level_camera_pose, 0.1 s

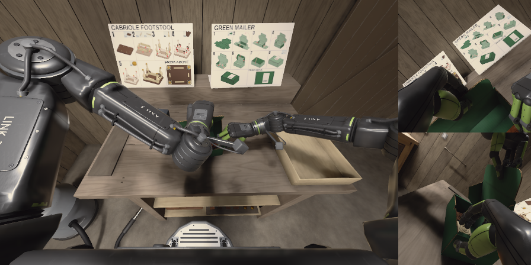R 108 471 338, -50 86 -3, -86 -51 -6, 30, tips 15 24 125, 24 69 125, 6 70 126, -10 40 66, -21 39 60. L 27 321 345, 8 80 59, -11 60 -80, 0, tips 16 -40 123, 20 -53 125, 4 -49 124, -12 -45 120, -28 -49 109. Base. Head 0 49. Camera 1410, 0 75 66, 100 0 0
R527618335450586497414449494030t500500500i500500500m500500500r500500500l500500500 L507580336508580559489560420000t500500500i500500500m500500500r500500500l500500500 B500500500 E500500

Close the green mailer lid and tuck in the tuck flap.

R527621334450586497414450495029m500499499r499500500 L507580336508580559489560421000t503463478i499523488m501510494r501503499 E500499
